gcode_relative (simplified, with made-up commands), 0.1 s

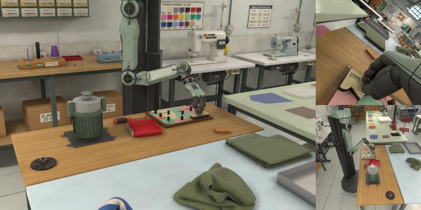R 163 423 52, 5 5 -100, 75 66 7, 4, tips 20 44 149, 31 66 150, 9 69 150, -13 50 72. Base. Camera 1929 602 679, -92 -22 -32, -24 97 2

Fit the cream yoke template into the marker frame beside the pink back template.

G91 G1 X0.0 Y0.0 Z0.0 A0.0 B0.0 C0.0 S0.0
